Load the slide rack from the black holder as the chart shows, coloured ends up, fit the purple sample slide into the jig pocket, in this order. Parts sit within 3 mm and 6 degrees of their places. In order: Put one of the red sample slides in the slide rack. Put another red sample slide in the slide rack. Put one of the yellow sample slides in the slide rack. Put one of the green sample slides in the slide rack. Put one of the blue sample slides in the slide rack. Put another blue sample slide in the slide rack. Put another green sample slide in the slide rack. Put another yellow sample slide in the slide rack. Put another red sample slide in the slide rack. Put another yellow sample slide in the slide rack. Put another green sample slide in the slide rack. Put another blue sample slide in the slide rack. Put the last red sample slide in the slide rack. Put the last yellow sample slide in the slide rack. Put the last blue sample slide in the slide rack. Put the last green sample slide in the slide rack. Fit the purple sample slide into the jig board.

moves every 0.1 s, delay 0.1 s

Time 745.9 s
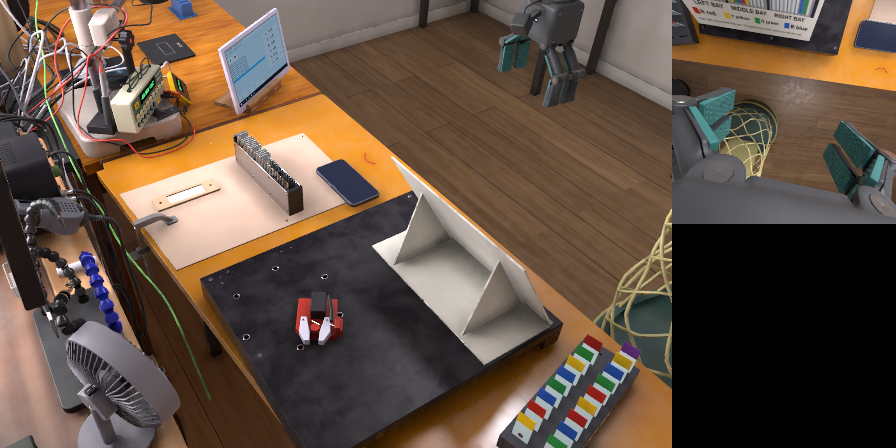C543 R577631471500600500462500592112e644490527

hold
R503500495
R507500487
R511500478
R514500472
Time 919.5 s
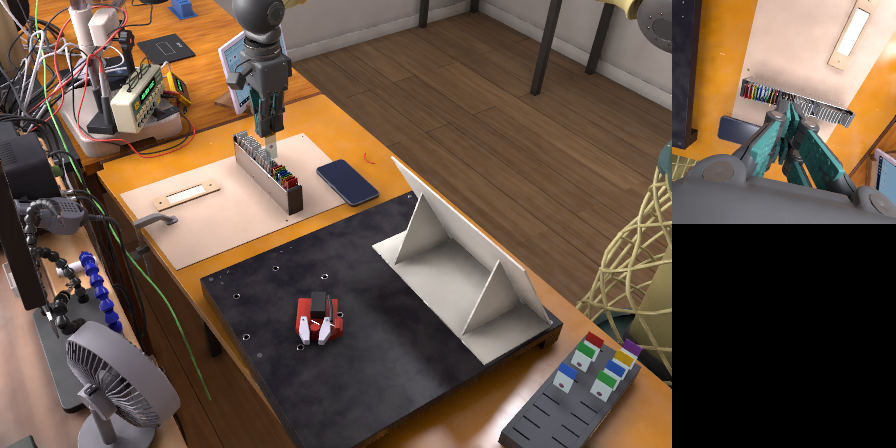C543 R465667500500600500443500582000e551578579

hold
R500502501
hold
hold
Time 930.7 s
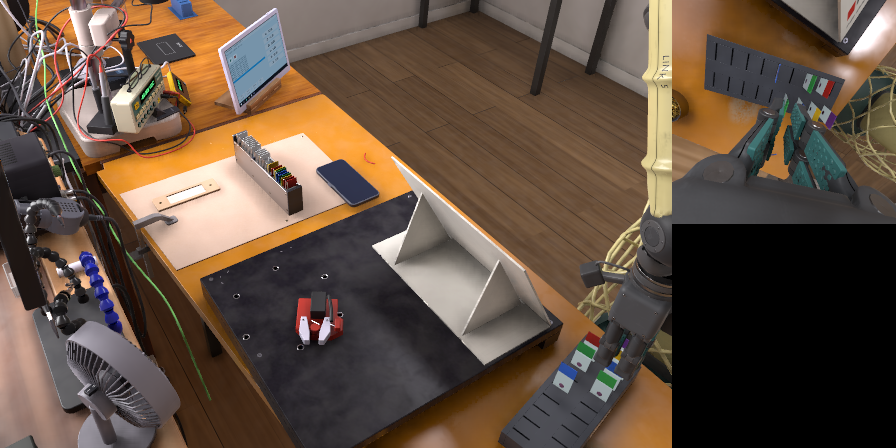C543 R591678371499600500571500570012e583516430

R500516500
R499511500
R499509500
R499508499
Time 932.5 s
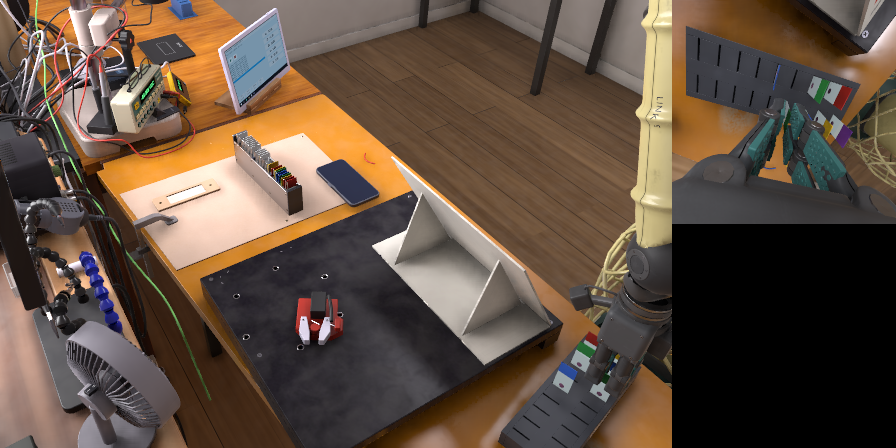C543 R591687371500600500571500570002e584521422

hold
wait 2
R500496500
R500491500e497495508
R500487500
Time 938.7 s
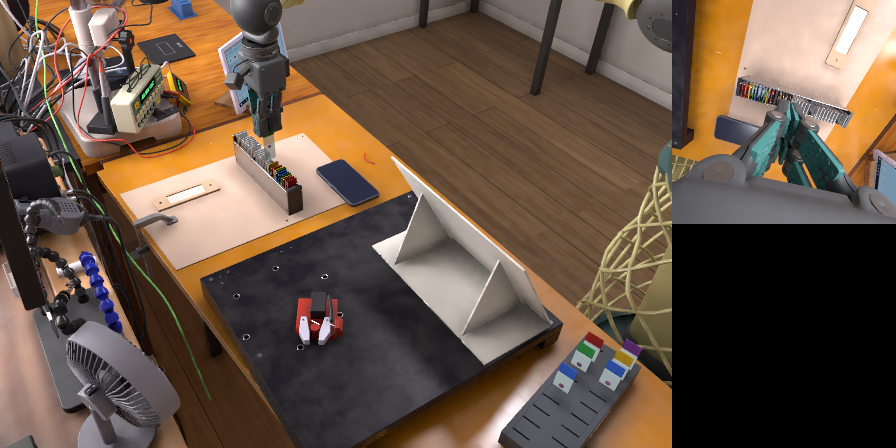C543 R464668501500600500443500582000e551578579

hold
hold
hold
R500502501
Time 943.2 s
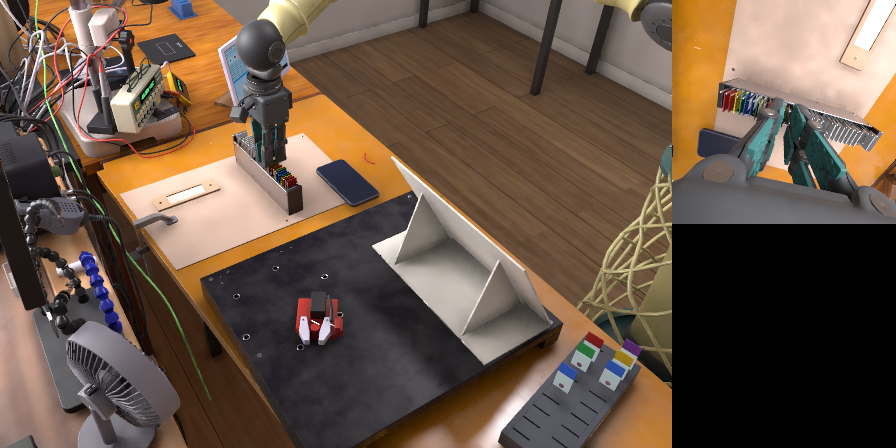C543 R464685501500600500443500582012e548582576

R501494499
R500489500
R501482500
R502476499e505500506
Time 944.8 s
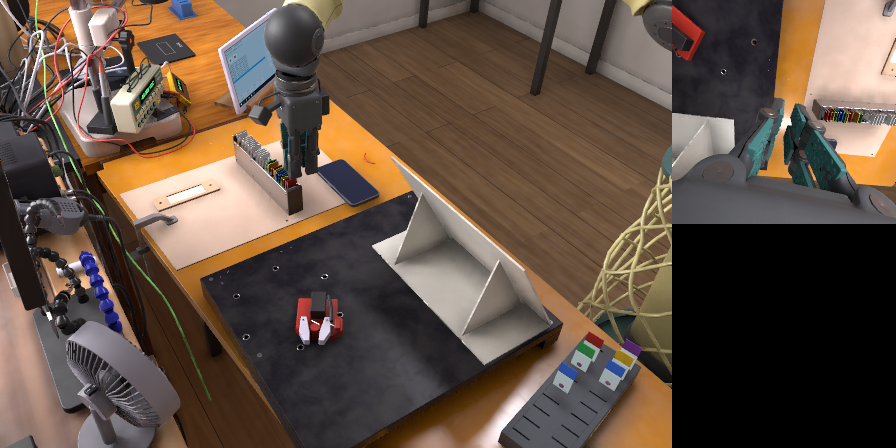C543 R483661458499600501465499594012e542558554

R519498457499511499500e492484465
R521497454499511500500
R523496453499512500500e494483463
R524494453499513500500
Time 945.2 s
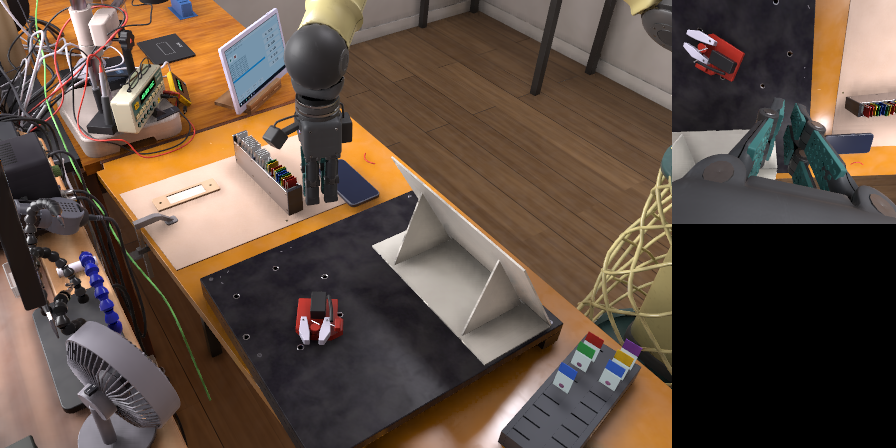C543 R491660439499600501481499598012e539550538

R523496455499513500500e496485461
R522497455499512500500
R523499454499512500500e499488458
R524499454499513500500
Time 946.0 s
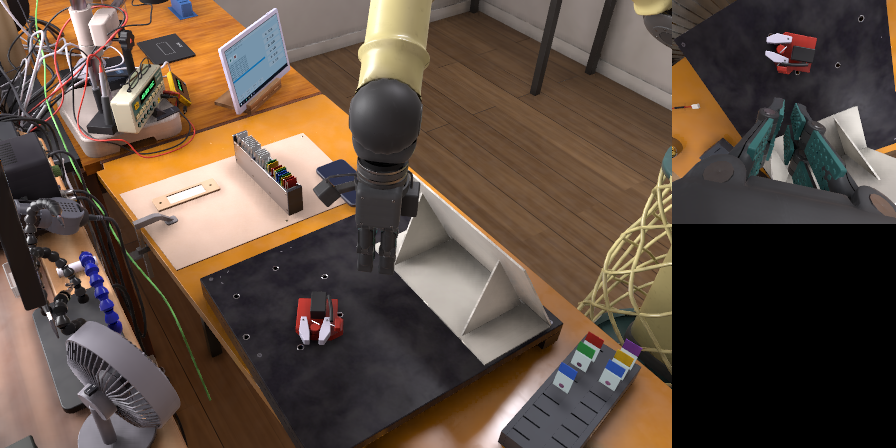C543 R512659399499600501520499598012e538537499

R526501455499512500500
R525501455499512500500
R526501456499512500500e511495455
R528501456500512500500
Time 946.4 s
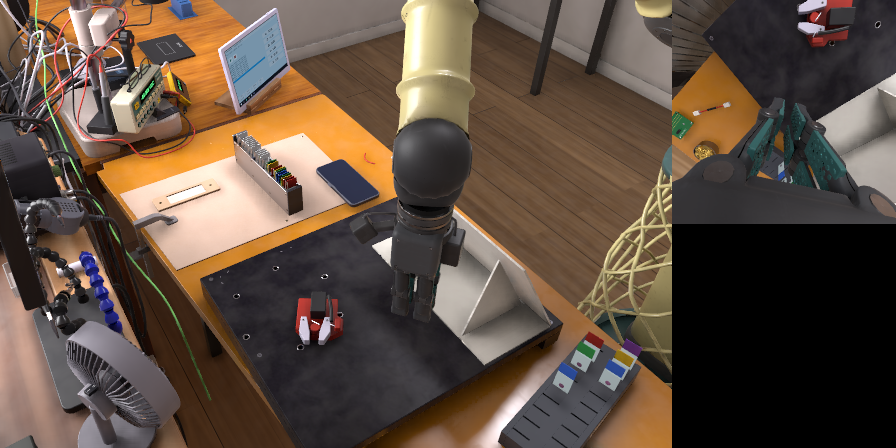C543 R523659379500600500538500593012e541533479

R531501459499511500500e514496459
R535502463499511500500
R539503472500510500500e517493467
R542503480500509500500
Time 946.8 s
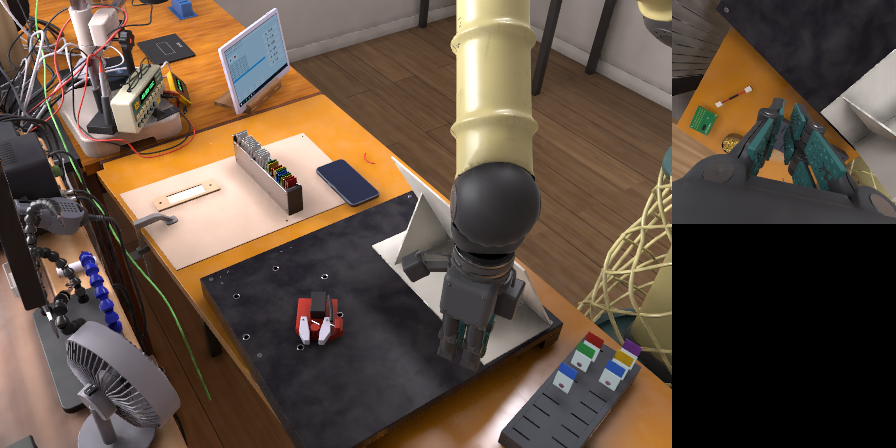C543 R537660362500600500553500585012e548531460

R544505493499508500500
R545505506499508500500e520483490
R544505518499507500500
R543507525500507499500e520481499
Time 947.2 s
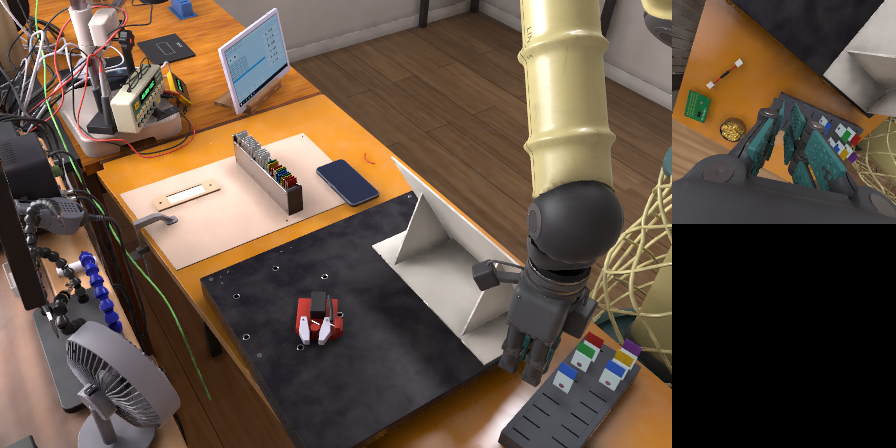C543 R556663361499600500564501577012e557525450

R541510527500507499500
R537514526500506500500e519486494
R531518521500504500500
R522522515
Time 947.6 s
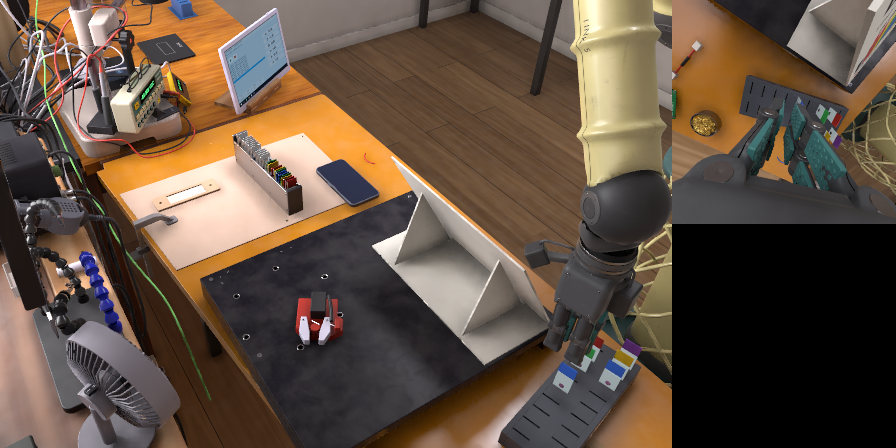C543 R574668372499600500571501571012e566517448

R513526508501501499500
R507527504
R502524501e499512482
R501520501
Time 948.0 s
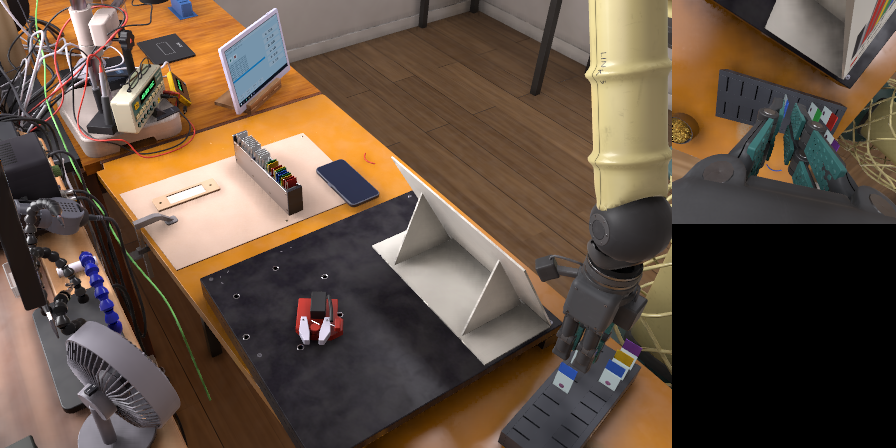C543 R579679375500600501572500570012e571519439

R501515500
R500512500
R499510499
R499508499
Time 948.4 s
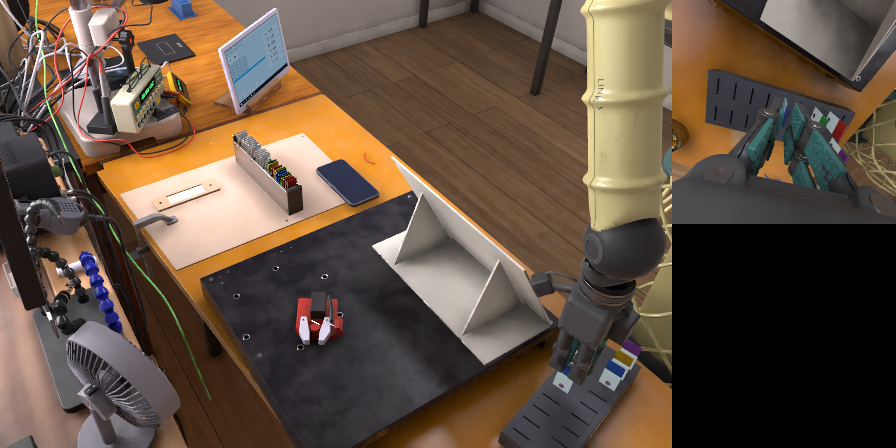C543 R579686375500600500572500570012e571522433

hold
R500501500
hold
hold
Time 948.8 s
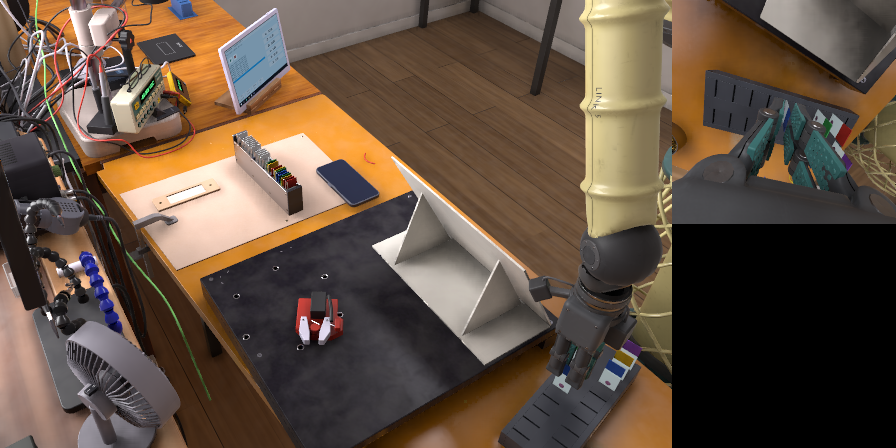C543 R578687375500600500572500570012e571524431

hold
hold
R500500500
R500501501
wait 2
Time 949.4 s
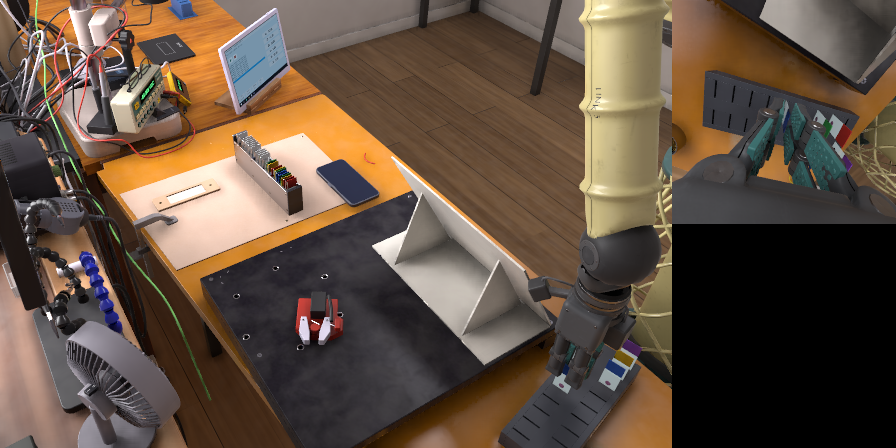C543 R578688375500600500571500570012e571524431

hold
R500499500500500500488
Re497501502
R500500500
hold
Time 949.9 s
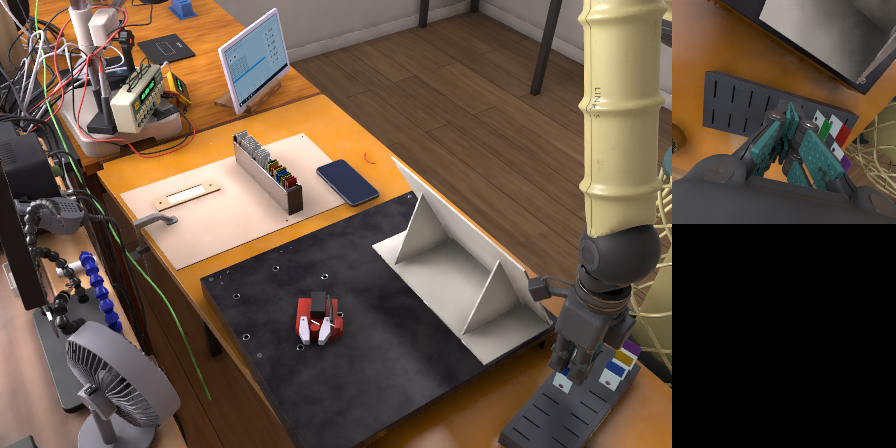C543 R578687375500600500572500570000e570524432

hold
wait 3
R500496500
R500491500
R500487500
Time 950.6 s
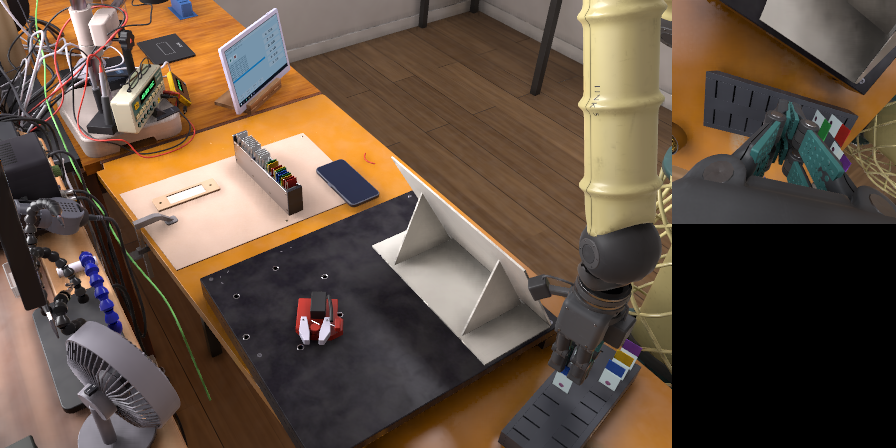C543 R578686375500600500572500570000e570524432

R500486500
R500485500e498493513
R500484500
R500477500
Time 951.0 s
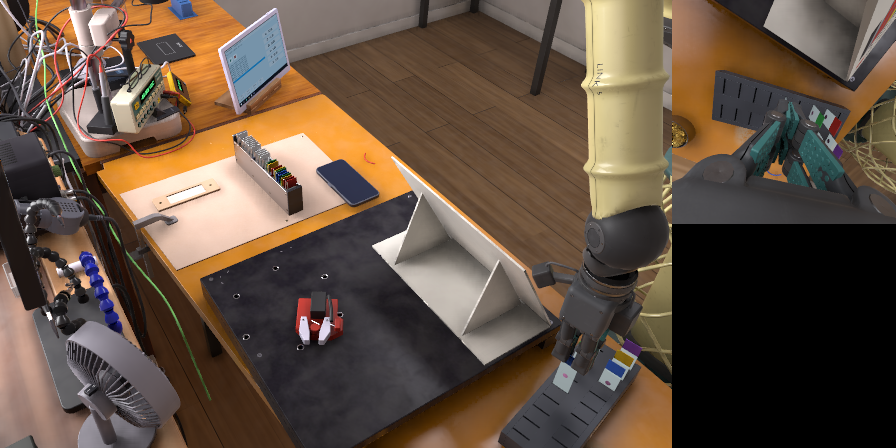C543 R578680375500600500571500570000e570520437

R500470499e498487524
R500465499
R497463498e498487530
R493466495500499500500
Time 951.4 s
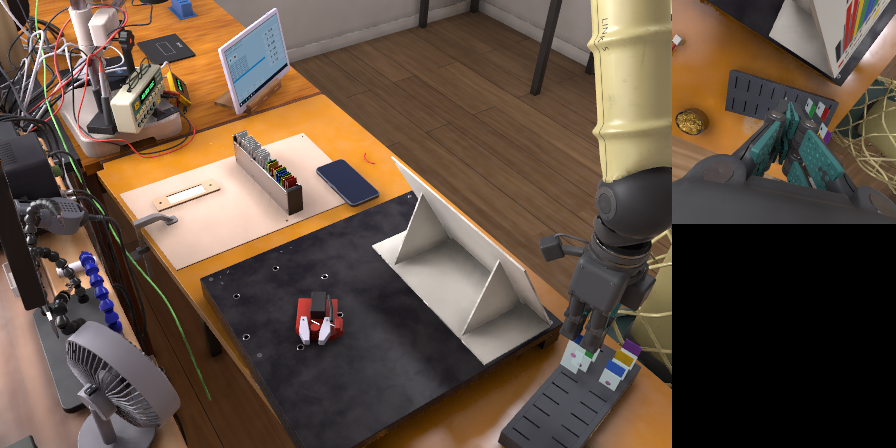C543 R578667375499600500571500570000e570515446

R488472491500498500500
R480480486500496500500e486505513
R472486482501495500500
R463493479500494500500e478518503
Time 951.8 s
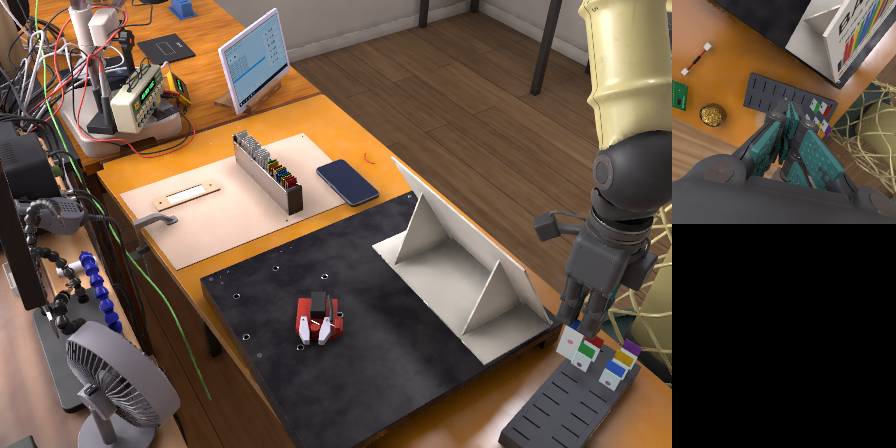C543 R571655370499600500568500573000e567513456

R458498477500493500500
R454499480500492500500e476523501
R453499486500492501500
R454499497499491501500e478519511
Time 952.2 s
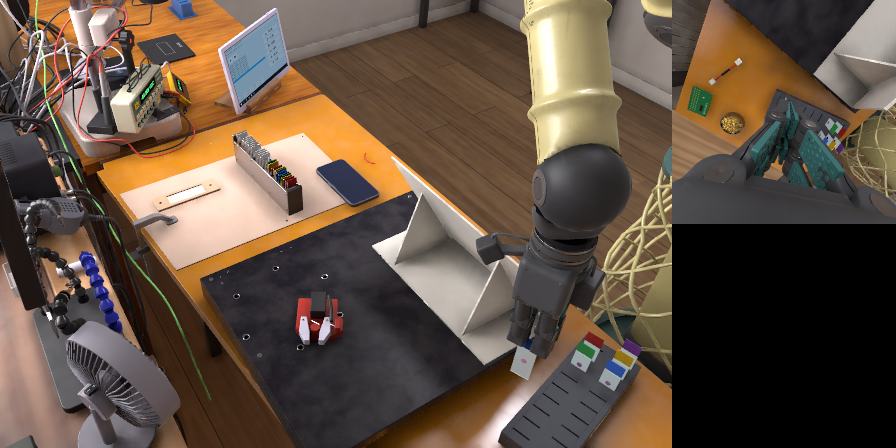C543 R552654362500600501560499580000e557522457

R456499507499491501500
R457499518499490500500
R460500527500489500500e481511532
R466499536500489501500e483509539
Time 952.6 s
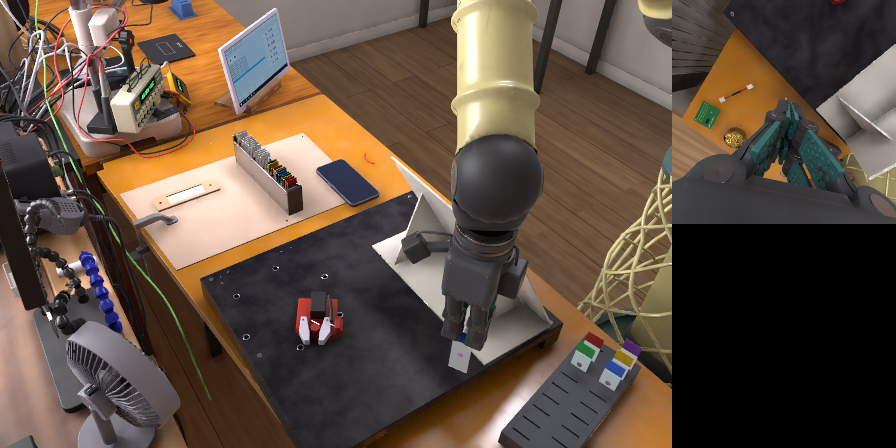C543 R533654366500600500547500588000e548529464

R472498541500488501500
R475498543500488500500e488506544
R475499544501488500500
R475499544501487500500e491508545
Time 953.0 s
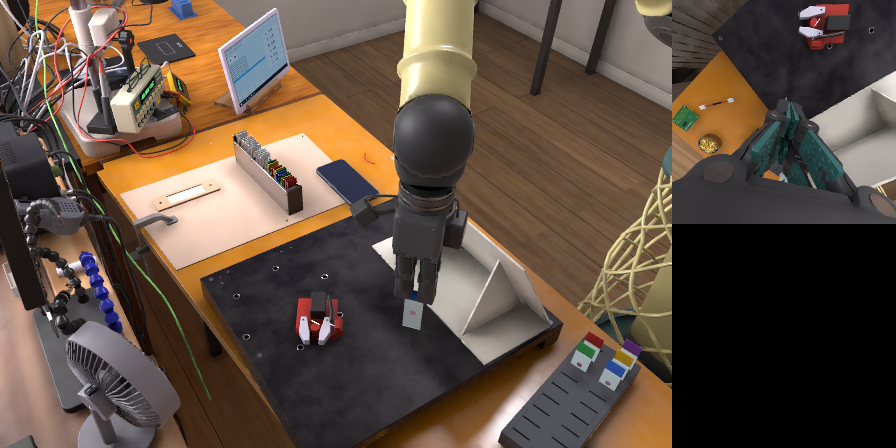C543 R520653384500600499531501595000e541532483

R477497544501487500500
R476497545501487500500e494511546
R475499544501487500500
R474501544500487500500e497514544
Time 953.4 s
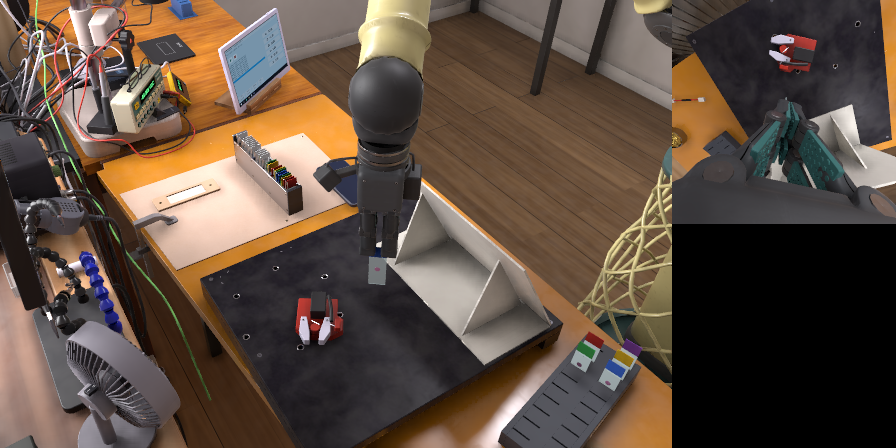C543 R510652404500600500511500599000e538536503

R475501544500487501500e498515544
R478501544501487501500
R479499544501487500500e502514541
R478499545501488500500
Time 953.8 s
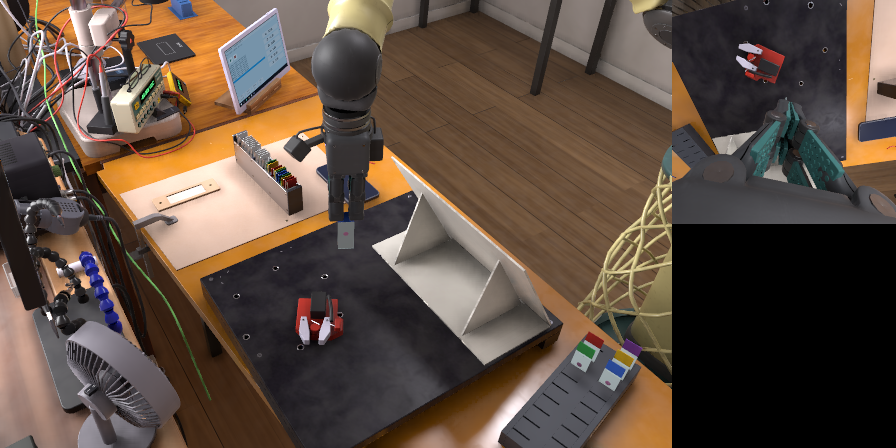C543 R499653424500600499491501600000e538542523

R478499546501488500500e505517542
R479499546501488501500
R480498545501488501500e507518540
R480498544501489500500
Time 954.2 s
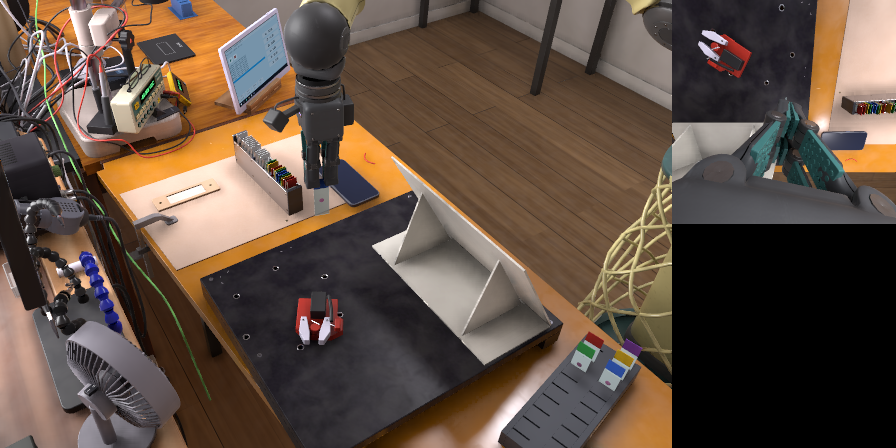C543 R489653444500600499473501596000e540550542

R479500545500490500500
R479501546501490500500e510522535
R479500547501490500500
R478499547501491501500
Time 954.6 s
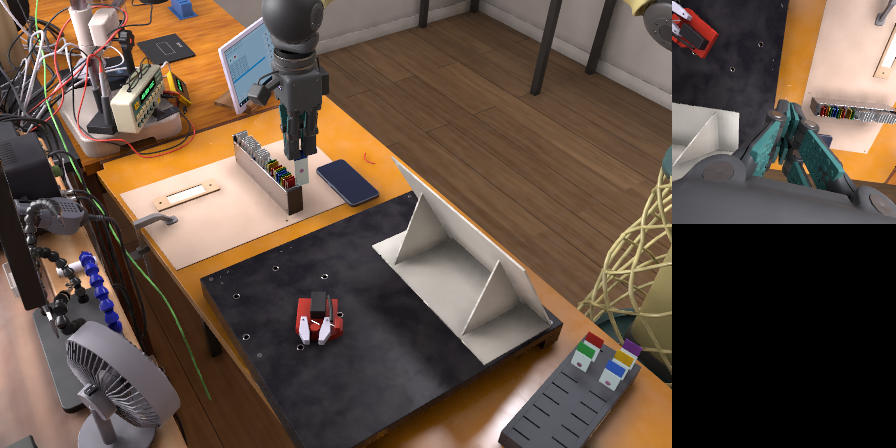C543 R481653464500600499458501591000e544559559

R478498546501492501500e510522529
R480499545501493500500
R480501545501494500500
R481504543501494501500e510523522
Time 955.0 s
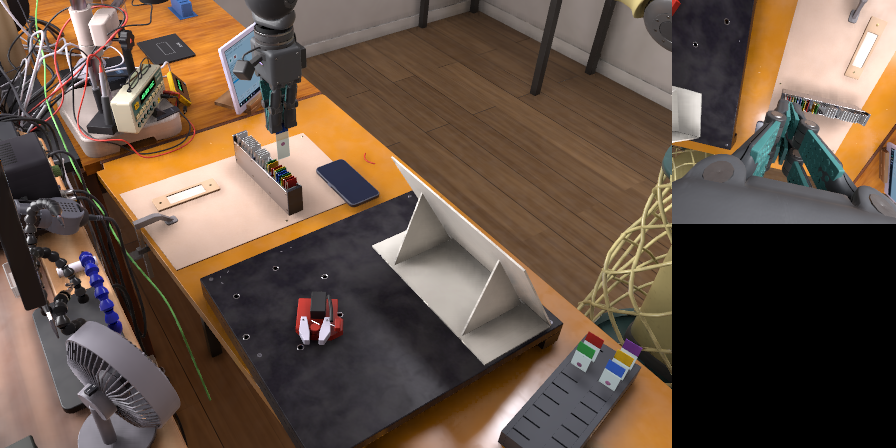C543 R471653484500600499447501585000e549570572

R484507539501495500500
R487513532501498500500
R489518522
R494520512e500512504
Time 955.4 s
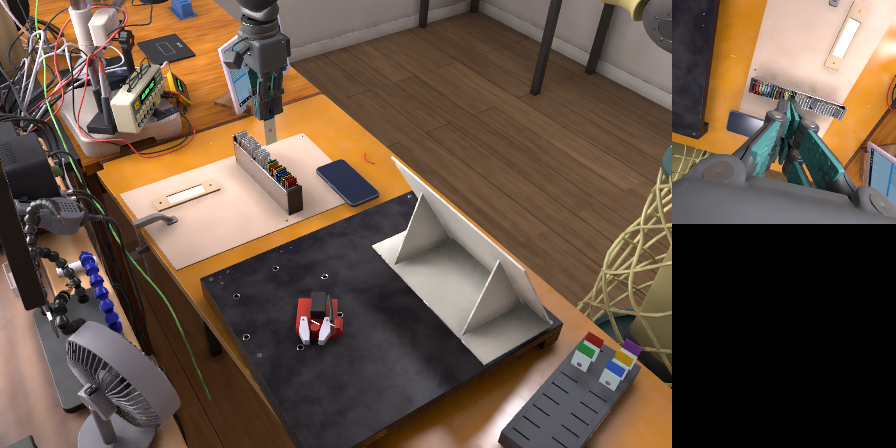C543 R465658500501600499443501582000e552579580

R498517505
R500513500
R501509498
R502506497
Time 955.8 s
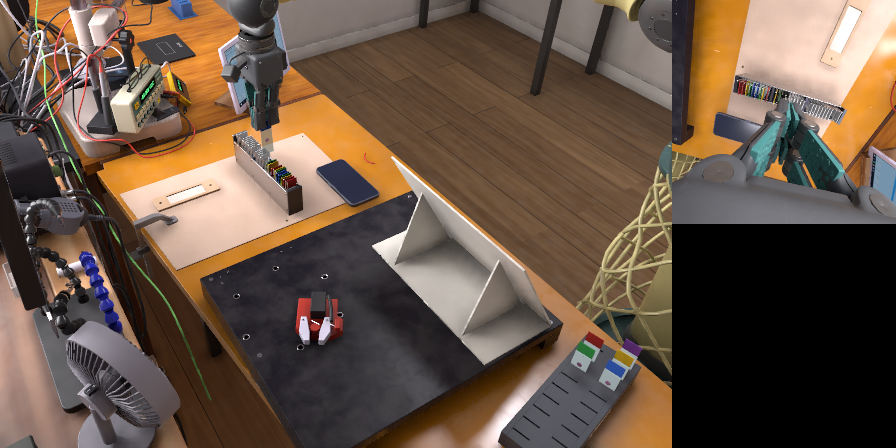C543 R463666503500600500443501582000e552582581

R502504497
R502502497
hold
hold
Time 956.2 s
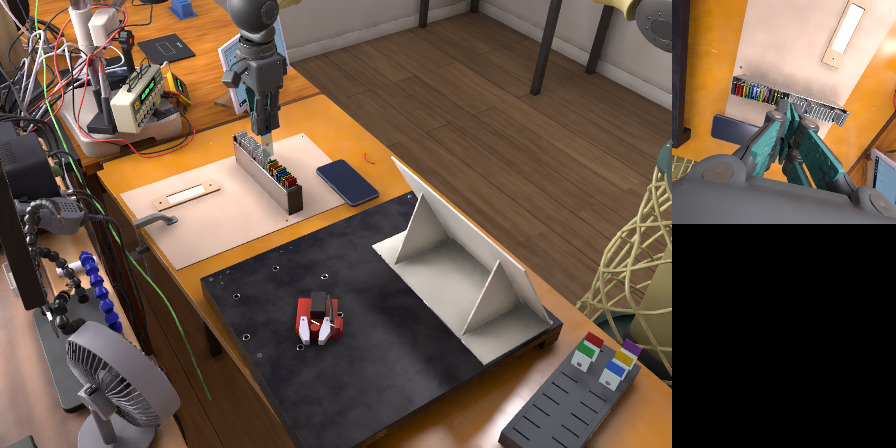C543 R463668503500600500443500582000e551582580

hold
hold
hold
hold
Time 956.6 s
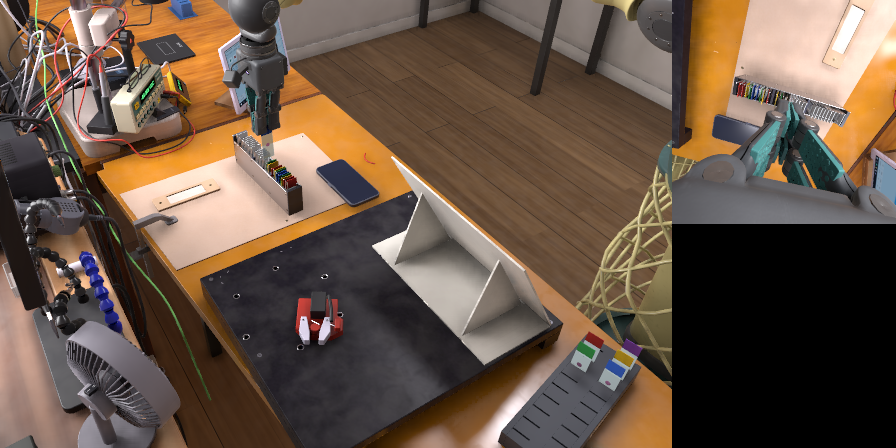C543 R463667503500600500443500582000e551582580

R500502500
R500502500
hold
hold
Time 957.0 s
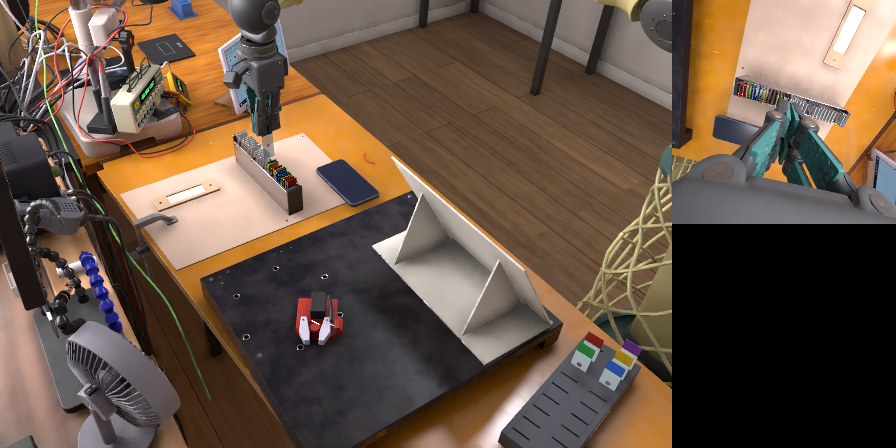C543 R463668502500600500443500582000e551582580

R500502501
R500503501
R500504501
R500504501
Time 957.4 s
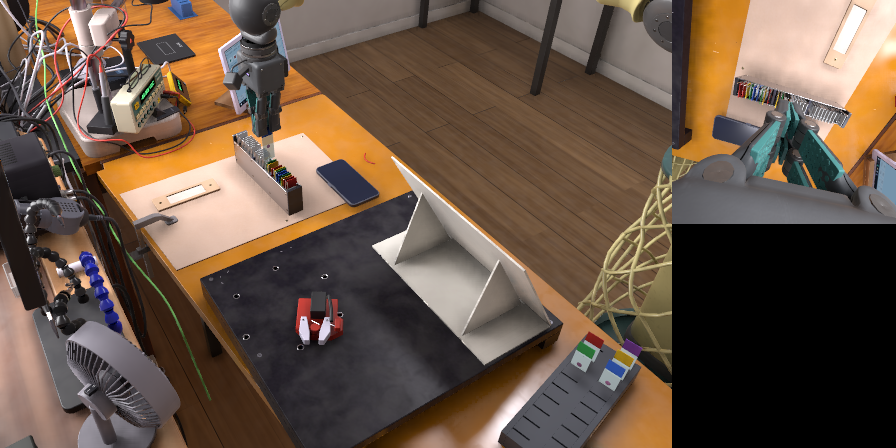C543 R463668502500600500443500582000e551582580

R500505501
R500506500
R501506500
R501505500
